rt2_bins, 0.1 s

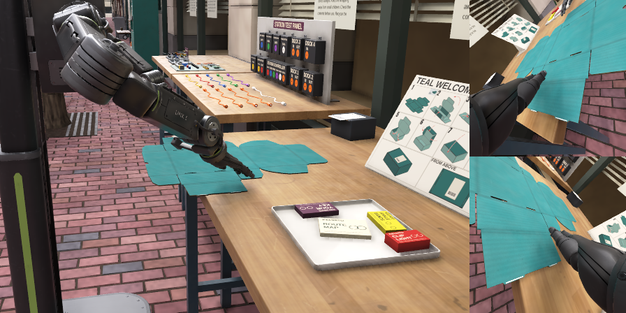R 385 -292 812, 3 2 -100, 77 64 3, 24, tips 47 87 62, 22 120 81, 3 129 86, -15 122 82, -33 101 74. L 346 272 822, 4 -3 -100, -72 69 -5, 25, tips 47 -87 63, 23 -120 81, 3 -129 86, -14 -122 81, -33 -104 71. Base. Camera 119 -1387 1236, 25 92 -29, 97 -26 1

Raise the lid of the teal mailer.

0 140 127 126 131 127 137 178 128 128 128 128 128 128 128 128 128 128 128 128 128 128 128 119 119 127 127 127 115 177 128 128 128 128 128 128 128 128 128 128 128 128 128 128 128 128 128 128
